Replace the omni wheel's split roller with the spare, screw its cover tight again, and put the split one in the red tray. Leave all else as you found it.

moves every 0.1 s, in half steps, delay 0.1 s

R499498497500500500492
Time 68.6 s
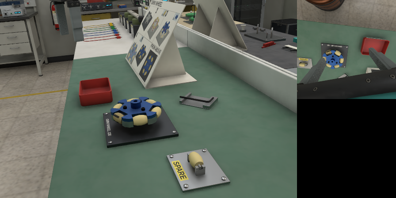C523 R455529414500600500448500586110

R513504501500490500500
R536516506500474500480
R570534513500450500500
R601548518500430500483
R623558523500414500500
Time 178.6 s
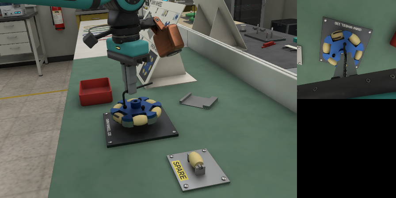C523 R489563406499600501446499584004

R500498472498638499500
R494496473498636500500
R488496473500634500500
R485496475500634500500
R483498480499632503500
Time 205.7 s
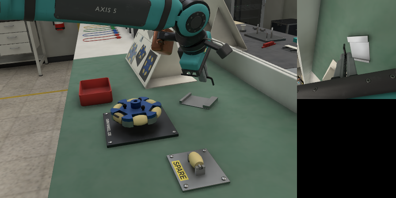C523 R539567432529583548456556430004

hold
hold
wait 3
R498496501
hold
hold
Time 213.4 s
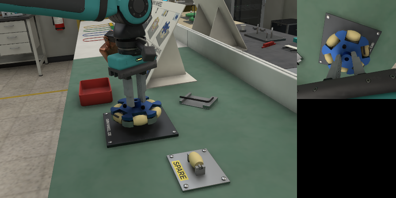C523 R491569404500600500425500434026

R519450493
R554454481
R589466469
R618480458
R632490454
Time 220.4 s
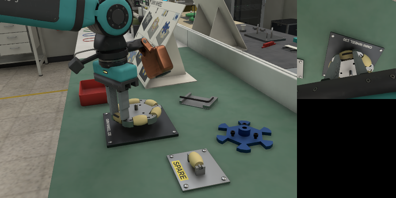C523 R481574395500600500433500575032

R492444512
R481434539
R465436573
R449454605
R439474625
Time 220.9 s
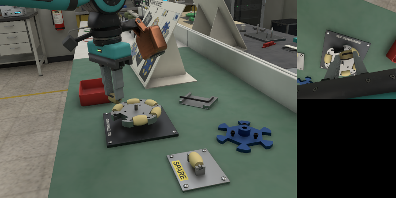C523 R477562404500600500433501575032

R434488634
R433496638
R433498638
R434500637
R438504627
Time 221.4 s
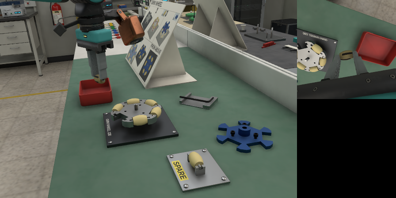C523 R464560433500600499433501575032

R445508612
R458514586
R471520560
R483516533
hold
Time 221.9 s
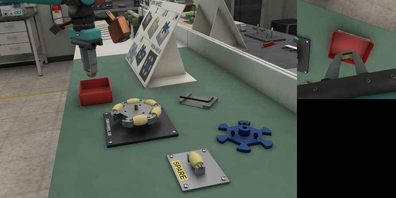C523 R454563454500600499433501575032

hold
hold
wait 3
R500498494
hold
hold
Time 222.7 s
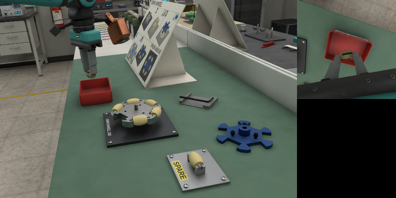C523 R453564455500600500433500575032

R500496497
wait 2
R504514504
R509530511
R511552512
R509560508
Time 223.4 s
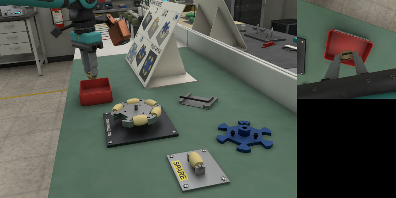C523 R454566456500600500433500575032

R504556501
R501548499
R499536499
R499526499
R500514497
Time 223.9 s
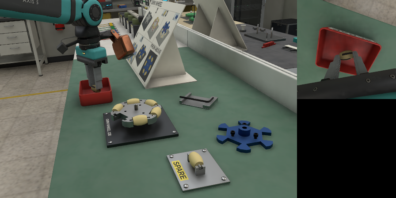C523 R455578457500600500433500575032

R500504497
hold
hold
R500496497500500500510
R500496497500500500508
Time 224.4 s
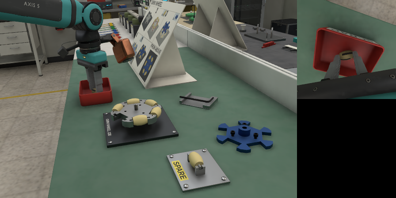C523 R455580457500600500433500575032

hold
hold
hold
hold
R499498499
R499484499
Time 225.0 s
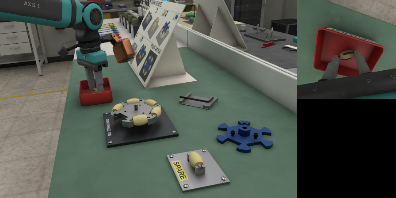C523 R455580457500600500433500575040

R499460499
R504428490503502500500
R513402474503508500500
R531400447500512500500
R553416417500516500500
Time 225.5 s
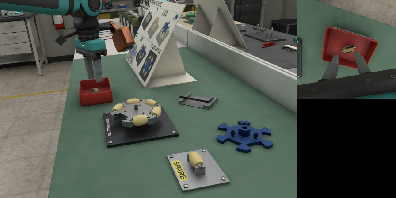C523 R456571456500600500435500576040

R570446392500516500500
R579472376500518500500
R583488372500516500504
R585494369498516499500
R585498369498516499500
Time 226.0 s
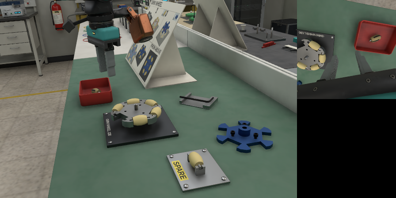C523 R472559431500600501445499584044

R583498368498518499500
R584498368498518499504
R585500369498516499500
R585500368498516499500
R585500368498516499500
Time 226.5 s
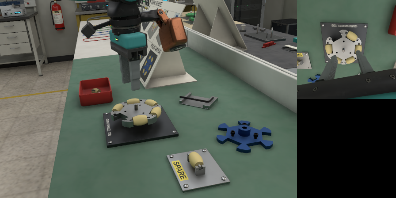C523 R491559403500600501457499590048

R585500370498518499500
R585500369498518499500
R585500370498516499500
R585502369499516497500
R581508376499516497500
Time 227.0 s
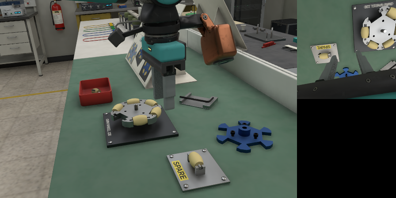C523 R509559375499600501469499595048

R572516386498514499500
R557528410498512499500
R539540440498510499500
R521536466
R508522485
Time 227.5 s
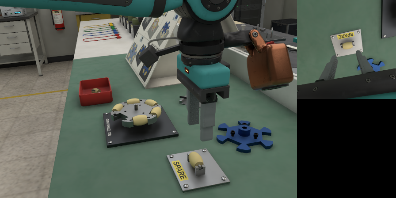C523 R523565355500600501478499598048

R501508496
hold
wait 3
R498498502
R497498503
hold
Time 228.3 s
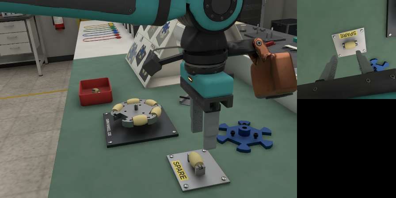C523 R524567354500600500479500598048

R497498503
hold
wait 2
R490510508500502500494
R482524515
R482538517500502500494
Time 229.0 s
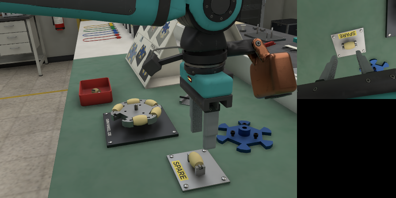C523 R523567354500600500479500598046

R487544514
R492542507
R495536503
R496526499
R498518500
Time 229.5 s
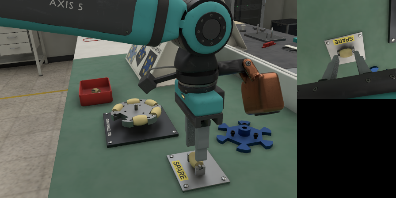C523 R521576357500600500480500598040

hold
hold
hold
hold
R498498500500500500493
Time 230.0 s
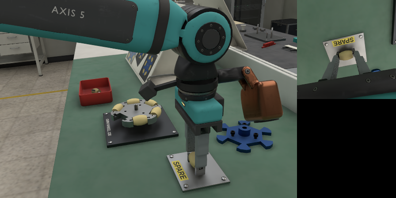C523 R521579357500600500480500598040

hold
R498498500500500500493
hold
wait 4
R498492502
R498482502
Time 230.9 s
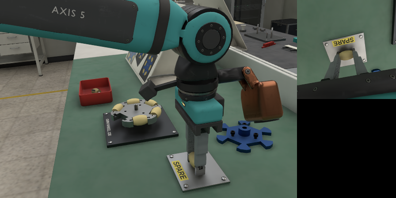C523 R521579357500600500480500598032

R498458502500496498500
R493434503500492498500
R480404516500484500500
R464386533500478500500
R435396562500470500500
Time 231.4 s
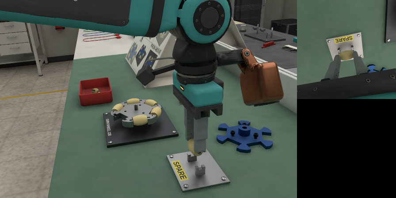C523 R521572357500600500477500597032

R408422588500468500500
R390458606500468500500
R382480612500468500500
R380500612502468501500
R385514609502468501500
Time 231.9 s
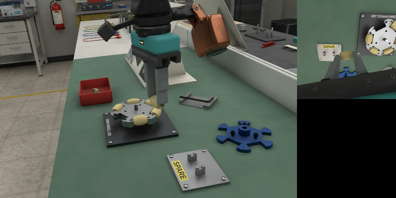C523 R502554376501600499454501589032

R402534593502470501500
R424552572502476501500
R451560544502482501500
R474554523502486501500
R488536508
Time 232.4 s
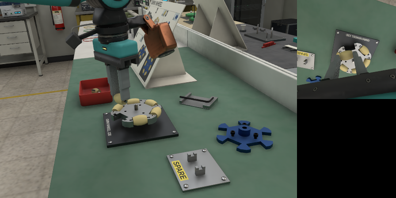C523 R482562395501600500436501577032

hold
hold
hold
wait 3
R500498497
hold
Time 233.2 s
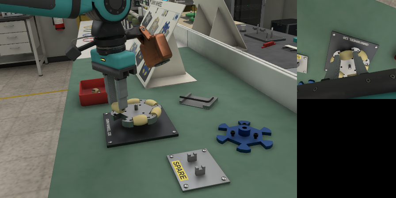C523 R481567396500600500434500575032

hold
hold
R501512499
R501528499
R501534499
R499530499
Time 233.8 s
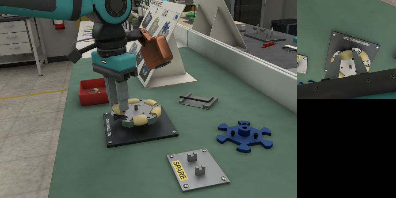C523 R481568396500600500434500575032

R499518499
R499512499
R500508500
hold
hold
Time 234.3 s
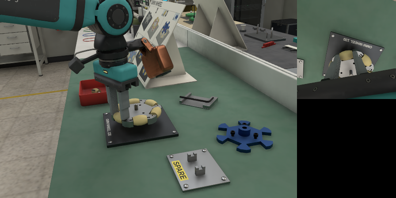C523 R481574395500600500434500575032

hold
R500500500500500500510
R500500500500500500508
hold
hold
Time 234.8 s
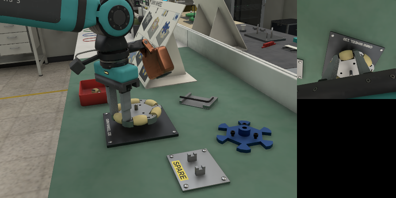C523 R482574396500600500434500575040

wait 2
R499472499501498499500
R505444497501494499500
R531418493500488500500
R562410488500482500497
R601428483500476500500
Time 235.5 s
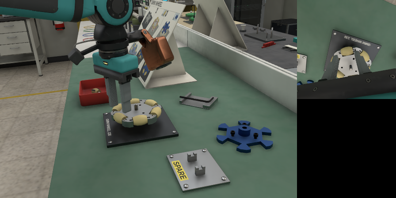C523 R483567395500600500431500573040

R630452477500474500500
R648478474500472500500
R657492474500474500497
R657498473499472498500
R655500472499474498500
